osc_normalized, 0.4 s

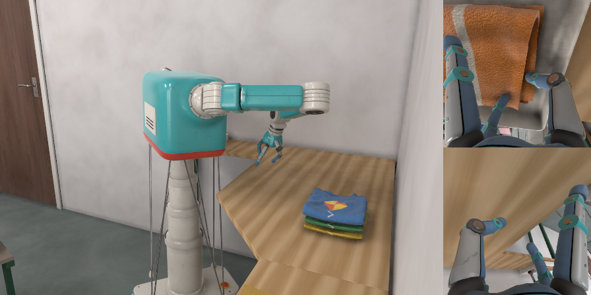R 344 -110 94, -4 36 -93, -52 79 33, 48, tips 0 -31 123, 90 0 114, 0 31 123, -96 0 109. L 309 477 29, -7 6 -100, 100 -2 -7, 39, tips 0 26 123, 92 0 112, 0 -27 123, -95 0 110. Base. Camera -415 -1393 564, 38 88 -28, 92 -39 0

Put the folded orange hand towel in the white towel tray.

[0.000, 0.000, 0.000, 0.000, 0.000, 0.000, 0.24, 0.000, 0.000, 0.000, 0.000, 0.000, 0.000, 0.000, 0.000, 0.000, 0.000, 0.000, 0.000, 0.022, -0.006, 0.000, 0.005, 0.014, 0.001, 1.00, 0.000, -0.139, -0.070, -0.050, 0.000, 0.038, 0.000, 0.182, -0.101, 0.051, 0.000, 0.046, 0.000, 0.000, 0.000]
